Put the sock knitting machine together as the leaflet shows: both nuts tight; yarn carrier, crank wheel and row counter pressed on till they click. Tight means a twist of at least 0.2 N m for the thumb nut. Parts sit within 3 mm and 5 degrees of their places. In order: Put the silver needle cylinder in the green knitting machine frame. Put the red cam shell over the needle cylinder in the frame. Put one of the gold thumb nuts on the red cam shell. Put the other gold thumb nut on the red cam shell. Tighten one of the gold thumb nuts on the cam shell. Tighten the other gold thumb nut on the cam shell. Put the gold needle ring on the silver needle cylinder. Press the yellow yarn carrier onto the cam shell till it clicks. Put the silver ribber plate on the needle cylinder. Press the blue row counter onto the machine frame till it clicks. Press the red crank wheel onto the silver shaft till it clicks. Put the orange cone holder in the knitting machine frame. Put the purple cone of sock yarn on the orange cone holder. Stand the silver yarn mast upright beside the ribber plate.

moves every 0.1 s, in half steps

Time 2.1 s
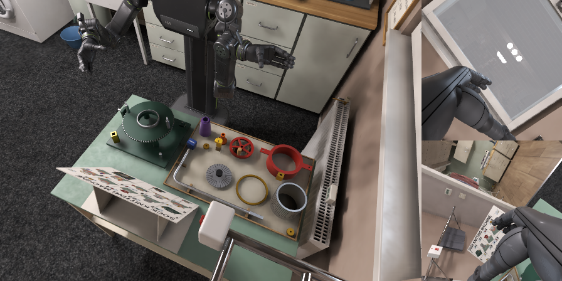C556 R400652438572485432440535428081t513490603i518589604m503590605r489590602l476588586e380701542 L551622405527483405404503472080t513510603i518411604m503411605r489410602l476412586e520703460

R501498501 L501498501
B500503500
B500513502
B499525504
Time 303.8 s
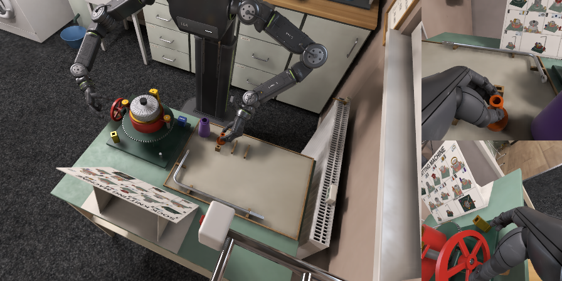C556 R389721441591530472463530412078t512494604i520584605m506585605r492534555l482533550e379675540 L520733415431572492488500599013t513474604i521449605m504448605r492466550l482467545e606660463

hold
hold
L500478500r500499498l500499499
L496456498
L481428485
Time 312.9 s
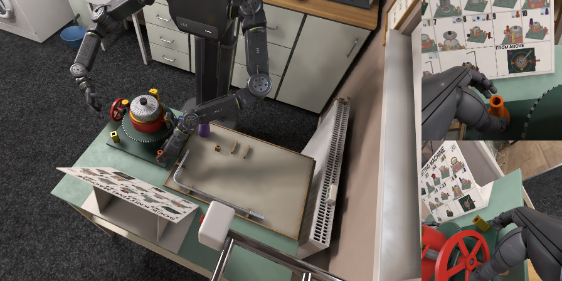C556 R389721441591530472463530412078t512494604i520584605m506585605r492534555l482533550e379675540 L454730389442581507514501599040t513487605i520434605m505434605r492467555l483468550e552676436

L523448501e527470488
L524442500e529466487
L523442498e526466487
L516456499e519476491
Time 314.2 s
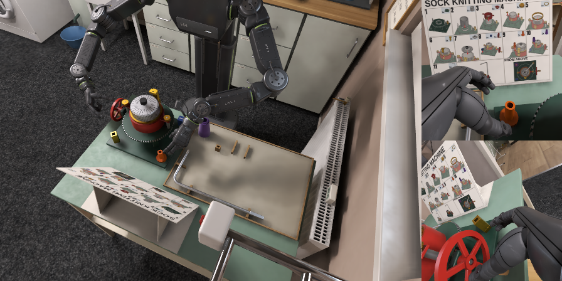C556 R389721441591530472463530412078t512494604i520584605m506585605r492534555l482533550e379675540 L465716393439579507514502599064t513499605i520422605m505422606r492467555l483468550e565670435

L599470569502500520500
L605470575503502521500e621476557
L603470576505502523500e618464563
L604472578505502523500
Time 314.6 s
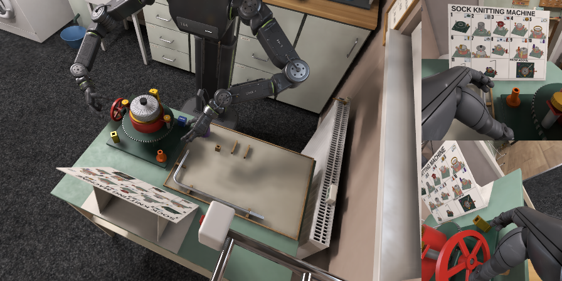C556 R389721441591530472463530412078t512494604i520584605m506585605r492534555l482533550e379675540 L483710405430571508514502599070t513502605i520420605m505419606r492467555l483468550e585667444

L603476579505502523500
L602482578506502521500
L592494573506502521500
L579510568506502519500
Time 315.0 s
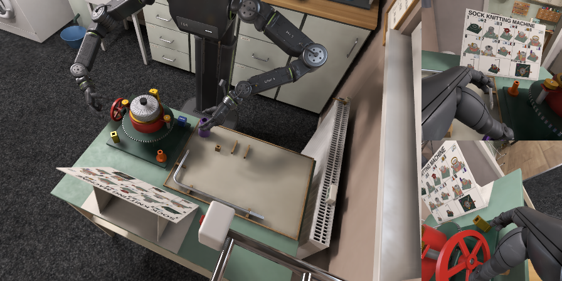C556 R389721441591530472463530412078t512494604i520584605m506585605r492534555l482533550e379675540 L499707418422561510513501599070t513502605i520420605m505419606r492467555l483468550e603659458

L557528556505502514500
L531542542
L512542525
hold
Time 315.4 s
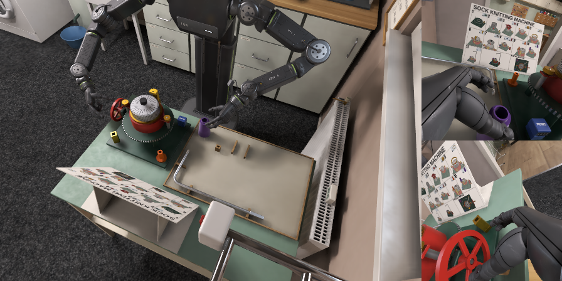C556 R389721441591530472463530412078t512494604i520584605m506585605r492534555l482533550e379675540 L504714424419557512514500599070t513502605i520420605m505419606r492467555l483468550e607658465

hold
L503502503
hold
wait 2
L497512503
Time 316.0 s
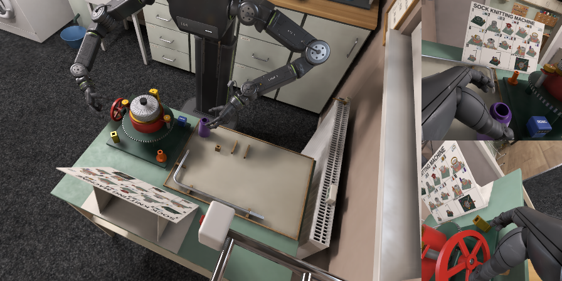C556 R389721441591530472463530412078t512494604i520584605m506585605r492534555l482533550e379675540 L504714425419557512514500599070t513502605i520420605m505419606r492467555l483468550e607659465

L493526504
L490536504500498500500e487532498
L490538504
L490538504
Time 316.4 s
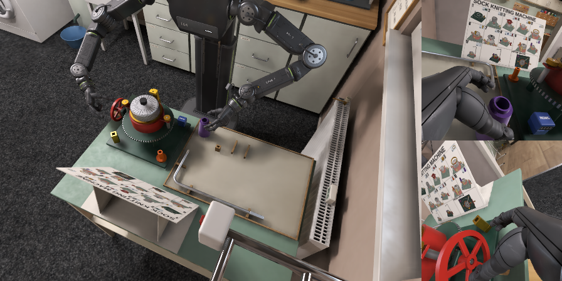C556 R389721441591530472463530412078t512494604i520584605m506585605r492534555l482533550e379675540 L503720425419557511514500599070t513502605i520420605m505419606r492467555l483468550e605663465

L490538504
L490534504
L491530502
L494520503
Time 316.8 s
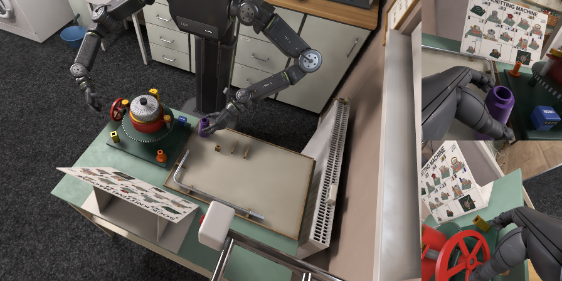C556 R389721441591530472463530412078t512494604i520584605m506585605r492534555l482533550e379675540 L501726425419557511513500599070t513502605i520420605m505419606r492467555l483468550e603669466

hold
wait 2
Lt500499500i500503500m500502500
Lt500497500i500506500m500505500
hold
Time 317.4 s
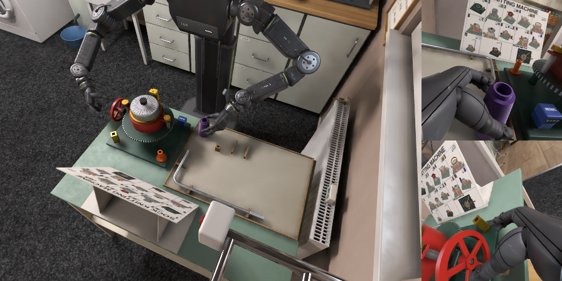C556 R389721441591530472463530412078t512494604i520584605m506585605r492534555l482533550e379675540 L500727425419557511513500599068t513501605i520421605m505420605r492467555l483468550e603670466

Lt500497500i500505500m500505500
Lt500497500i500506500m500505500
Lm500505500
Lt500498500i500505500m500505500
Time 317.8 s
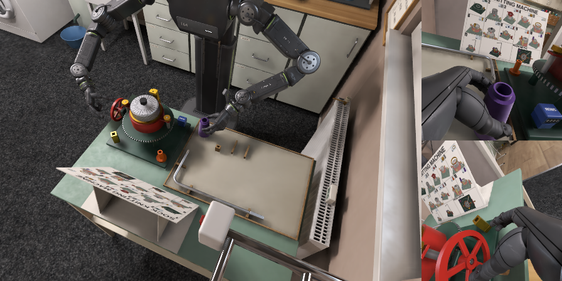C556 R389721441591530472463530412078t512494604i520584605m506585605r492534555l482533550e379675540 L500727425419557511513500599056t513497605i520430605m505428606r492467555l483468550e603670466

Lt500498499i500505500m500505499
Li500505500m500505499
Lt500497500i500505500m500505500
Lt500494500i500505500m500504500
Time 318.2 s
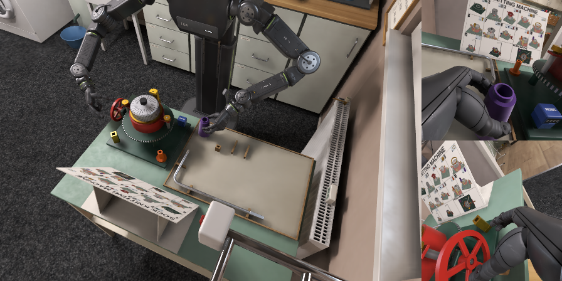C556 R389721441591530472463530412078t512494604i520584605m506585605r492534555l482533550e379675540 L500727425419557511513500599048t513495604i520435605m505433605r492467555l483468550e603670466

Li500505500m500504500
Lt500495500i500505500m500505500
Li500502500m500501500
Lt500487499i499505499m500505499r500499498l500500498
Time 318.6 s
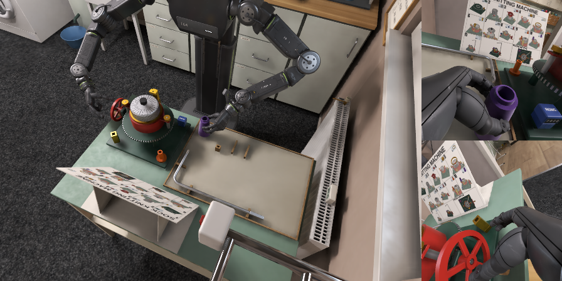C556 R389721441591530472463530412078t512494604i520584605m506585605r492534555l482533550e379675540 L500727425419557511513500599041t513492605i520438606m505436605r492467555l483468550e603670466

Lt501478497i499509498m500508498r500500497
Lt501476496i499511498m500510497
Lt502476495i499513497m500513496r500500498l501500498
Li499514497r500500498
Lr500500498l501500498
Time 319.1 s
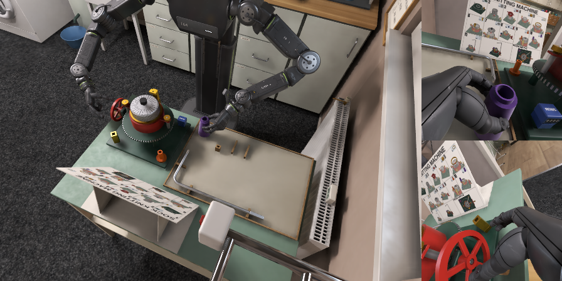C556 R389721441591530472463530412078t512494604i520584605m506585605r492534555l482533550e379675540 L501727425419557511513500599039t513489605i521439605m506437605r492467552l483467547e603670466

Lr499500498l500500498
hold
Li498513497r500500498l500500498
hold
L501496501
L500480500
L494460497r499499499l500499499
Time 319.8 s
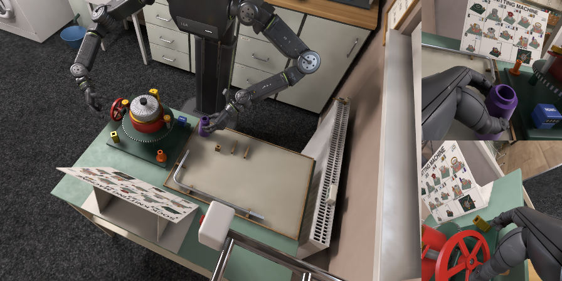C556 R389721441591530472463530412078t512494604i520584605m506585605r492534555l482533550e379675540 L500726425419557511513500599039t513489605i520439605m506437605r492467549l483467544e603670466

L475440482500504500500
L455428466500506500500
L434426446500512500500
L421430435500514500500r500499499l500499499
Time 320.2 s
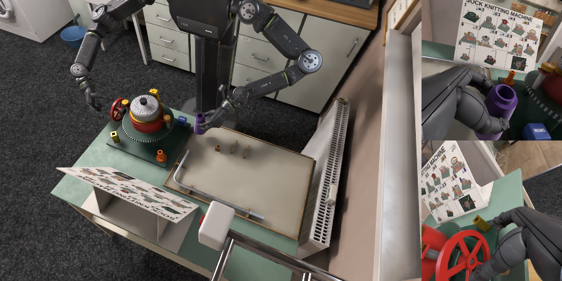C556 R389721441591530472463530412078t512494604i520584605m506585605r492534555l482533550e379675540 L496717421419557513515500599039t513489605i520439605m506437605r491466548l482466543e600665458

L411434427499516501500e430474409
L405440424499518501500e419468406
L403446421500518500500e409454404
L401452420500518500500
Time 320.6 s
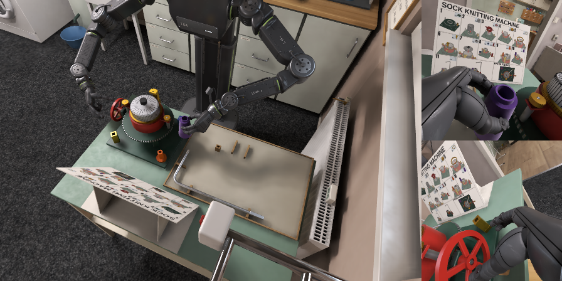C556 R389721441591530472463530412078t512494604i520584605m506585605r492534555l482533550e379675540 L478706408421557522527499596039t513489605i520439605m506437605r492465547l482465543e587661443

L401462420500518500500t502476495r500499500l500499500
L404474423499516499500
L416494430497514500500
L430512442497510500500
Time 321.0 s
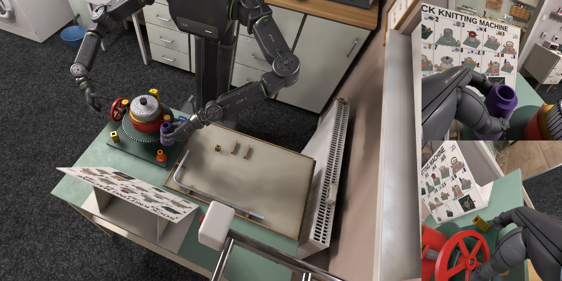C556 R389721441591530472463530412078t512494604i520584605m506585605r492534555l482533550e379675540 L461702395424557531537499593039t513489605i520439605m506437605r492464547l481465543e568650429

L452530460
L473538476
L490532493
L499518499
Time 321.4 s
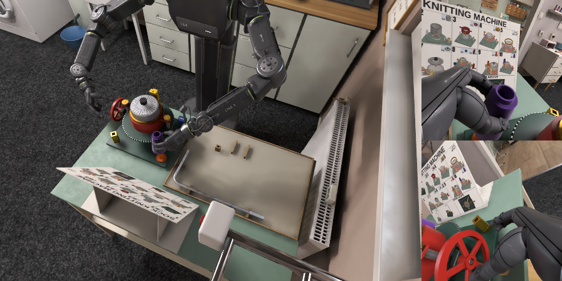C556 R389721441591530472463530412078t512494604i520584605m506585605r492534555l482533550e379675540 L455706389425557532540500592039t513489605i520439605m506437605r492464547l481465543e556649426

hold
hold
hold
hold
hold
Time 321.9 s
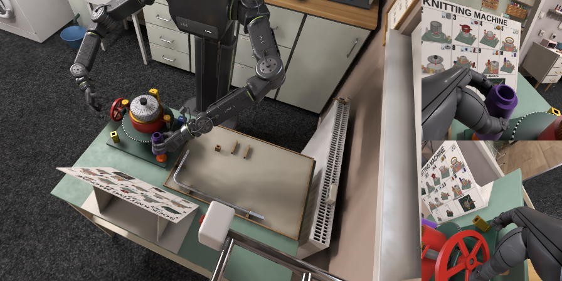C556 R389721441591530472463530412078t512494604i520584605m506585605r492534555l482533550e379675540 L454708389424557532539500592039t513489605i520439605m506437605r492464547l481465543e556650426

L503502500504500499500
L501506499506500497500
L502508496509500498500
L502510496509500498500
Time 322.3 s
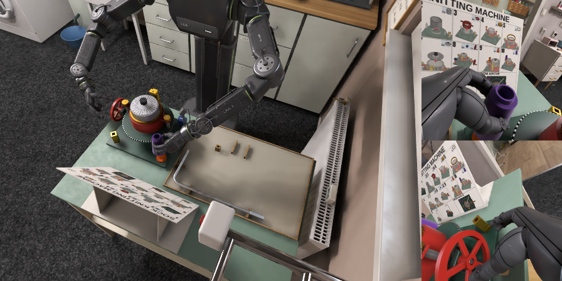C556 R389721441591530472463530412078t512494604i520584605m506585605r492534555l482533550e379675540 L454709388425557534539496592039t513489605i520439605m506437605r492464547l481465543e554648426

L503508497
L501506499t503476495m499512497
L501506501
L503508503
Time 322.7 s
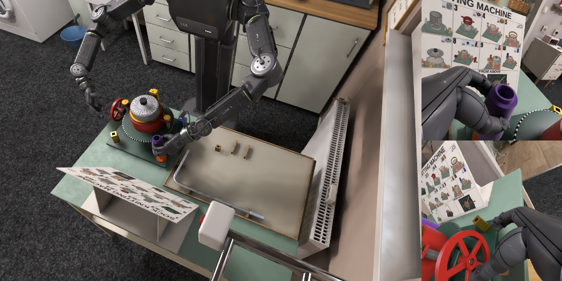C556 R389721441591530472463530412078t512494604i520584605m506585605r492534555l482533550e379675540 L454711388425556535539494592039t514489605i520439605m505437605r492464547l481465543e552647425

L503510503
L503512503
L501498501
hold
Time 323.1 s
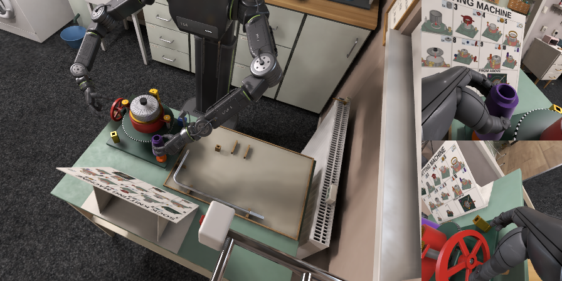C556 R389721441591530472463530412078t512494604i520584605m506585605r492534555l482533550e379675540 L454711388425556535539495592039t515489605i521439605m506437605r492464547l481465543e552648425

hold
hold
Lt500476495
hold
hold
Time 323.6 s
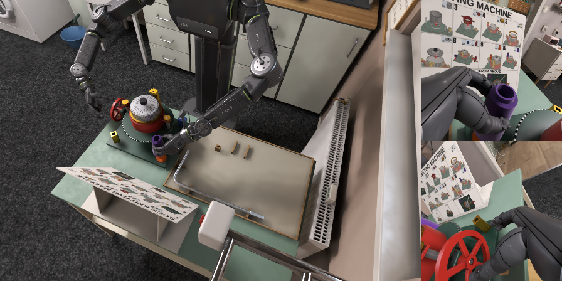C556 R389721441591530472463530412078t512494604i520584605m506585605r492534555l482533550e379675540 L454711388425557535539494592039t514489605i520439605m505437605r492464547l481465543e552647425

L501496501
L503492500
L503490500
hold
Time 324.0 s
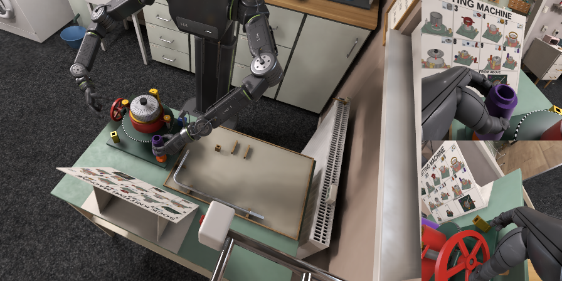C556 R389721441591530472463530412078t512494604i520584605m506585605r492534555l482533550e379675540 L454710387426557535539494592039t514489605i520439605m505437605r492464547l481465543e552646425

hold
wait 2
L500498503497500500500
L500496503494500500500
L501500504
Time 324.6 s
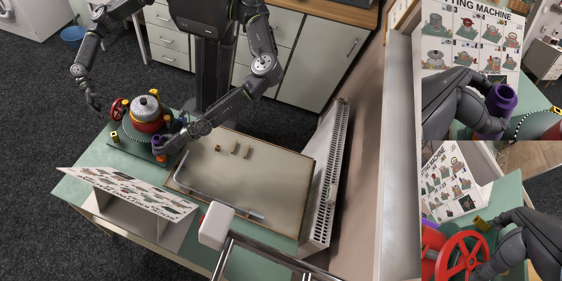C556 R389721441591530472463530412078t512494604i520584605m506585605r492534555l482533550e379675540 L454710387426557535539495592039t514489605i520439605m505437605r492464547l481465543e552647425

L501502504
L503506503t500476495
L501506501
L501508501
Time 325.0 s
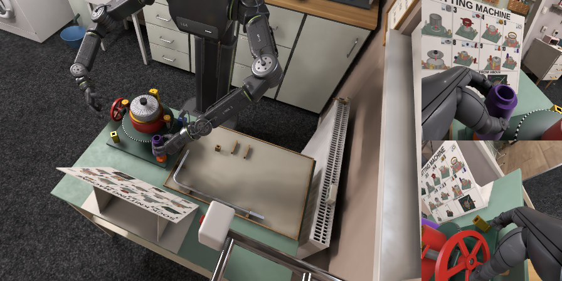C556 R389721441591530472463530412078t512494604i520584605m506585605r492534555l482533550e379675540 L454711388426558534539496592039t513489605i520439605m505437605r492464547l481465543e553648426

L501510501
L503512503
L503512503
L501512501
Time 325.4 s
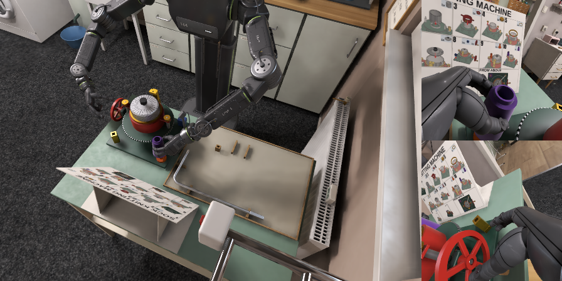C556 R389721441591530472463530412078t512494604i520584605m506585605r492534555l482533550e379675540 L454713388426558534539496592039t512489605i520439605m505437605r492464547l481465543e552650426

L501512501
L501512501
L503512503
L503512503
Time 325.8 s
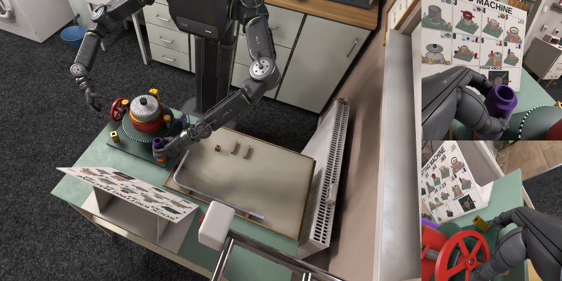C556 R389721441591530472463530412078t512494604i520584605m506585605r492534555l482533550e379675540 L454715388426558534539496592039t512489605i520439605m505437605r492464547l481465543e551652426

L503514503
L501514501
L503514500
L501512501t503476495i499512497m499512496
